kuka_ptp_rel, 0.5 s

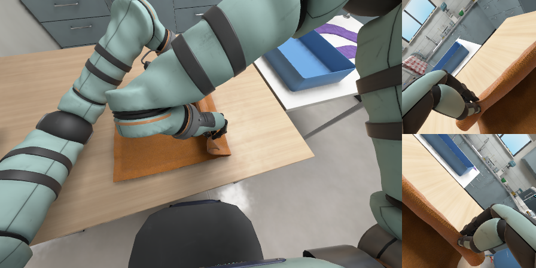R joints 135 28 -98 116 -113 133 -41, 380 -61 77, 2 -13 -99, 14 -98 13, 0, tips 13 30 105, 18 42 105, 4 42 105. L joints 79 27 -29 86 105 -96 5, 580 -30 77, 2 -13 -99, -15 98 -14, 0, tips 13 -29 105, 18 -40 105, 3 -40 105. Torso joints 116. Base. Head -6 46. Camera 229 -8 393, 44 -7 -90, -9 -100 3

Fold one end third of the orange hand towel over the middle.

R: PTP_REL {A1 -3.18, A2 -8.34, A3 -0.43, A4 -6.56, A5 -2.12, A6 1.49, A7 1.19}
L: PTP_REL {A1 -6.71, A2 2.84, A3 2.09, A4 4.19, A5 -0.37, A6 1.70, A7 -4.09}
L: GRIP(0.4)
